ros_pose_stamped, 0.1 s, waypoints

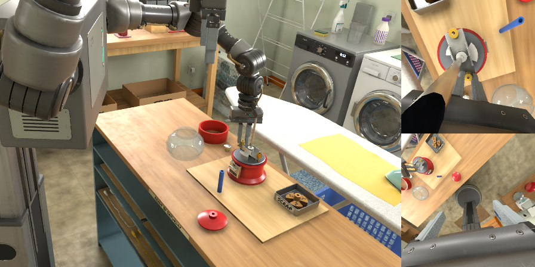R 379 -77 579, 0 0 -100, 0 -100 0, 110. L 585 310 131, -1 -12 -99, -100 1 0, 16. Base. Camera 283 -896 828, 11 87 -49, 99 -7 8
right_pose: {position: {x: 0.3790, y: -0.0774, z: 0.5792}, orientation: {x: 1.000, y: 0.000, z: 0.000, w: 0.000}}
right_gripper: {position: 0.1100}
left_pose: {position: {x: 0.5849, y: 0.3100, z: 0.1314}, orientation: {x: 0.703, y: -0.709, z: 0.043, w: 0.046}}
left_gripper: {position: 0.0160}
base: {forward: 0.0000, left: 0.0000, turn_left: 0.000}

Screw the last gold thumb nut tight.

right_pose: {position: {x: 0.3793, y: -0.0779, z: 0.5795}, orientation: {x: 1.000, y: 0.000, z: 0.000, w: 0.000}}
left_pose: {position: {x: 0.5849, y: 0.3100, z: 0.1314}, orientation: {x: 0.671, y: -0.739, z: 0.040, w: 0.048}}
left_gripper: {position: 0.0210}
base: {forward: 0.0006, left: 0.0000, turn_left: 0.000}
